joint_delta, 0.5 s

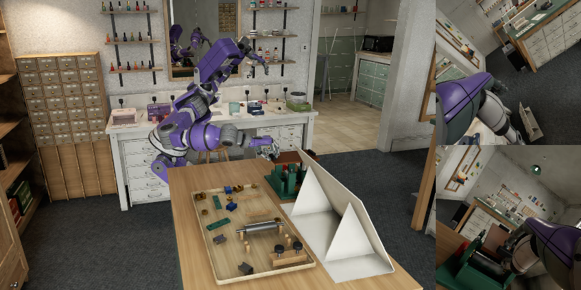R joints 150 109 -108 92 125 -47 -48, 452 -534 1018, 47 15 -87, 83 26 50, 11, tips 14 34 124, 24 59 125, 5 60 126, -10 38 59. L joints 148 78 -64 112 85 -114 47, 403 380 1205, 0 0 -100, -94 -34 0, 96, tips 15 12 123, 21 -106 124, 4 -106 125, -13 -107 122. Torso joints 373. Base. Camera 374 -1795 1580, -11 92 -37, 99 11 -2

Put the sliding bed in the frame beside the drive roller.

R505502477493522508467489t505529487i497483493m500484492r500500500 L500501500500500500500500 B500500500
